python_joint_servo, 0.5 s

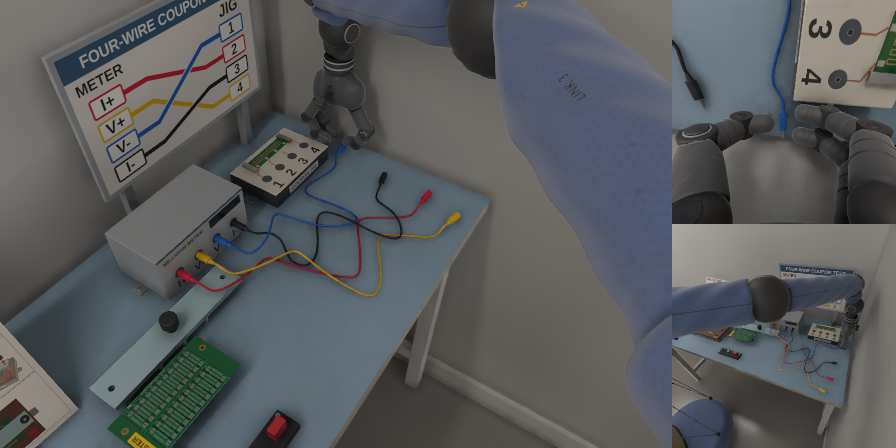R joints 88 38 -115 35 -72 20 71, 943 -671 35, 0 0 -100, 94 33 0, 22, tips 0 -23 159, 15 22 160, -15 22 160. Torso joints 735. Base. Camera 230 -89 759, 53 -43 -73, -63 -78 0
arm.servo_j([1.528, 0.669, -2.013, 0.615, -1.250, 0.347, 1.246])
arm.gripper.move(0.022)
arm.move_thumb(0.000, -0.023, 0.159)
arm.move_index(0.015, 0.022, 0.160)
arm.move_middle(-0.015, 0.022, 0.160)
torso.move(0.735)
base.move(0.000, 0.000, 0.000)

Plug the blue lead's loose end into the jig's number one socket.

arm.servo_j([1.496, 0.638, -2.022, 0.543, -1.239, 0.374, 1.230])
arm.gripper.move(0.023)
arm.move_thumb(0.000, -0.023, 0.158)
